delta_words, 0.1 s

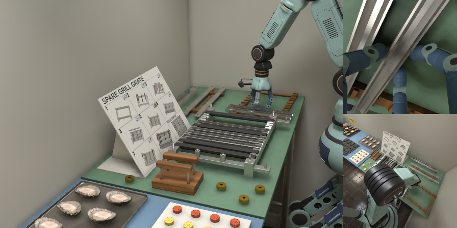R 372 633 1588, -2 100 -5, 47 5 88, 29, tips 0 -26 147, 18 11 147, -18 11 147. Base. Camera 664, -2 38 93, 100 4 0

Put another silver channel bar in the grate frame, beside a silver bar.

R right 0 close 19t500501499i495497500m506496499 B500500500
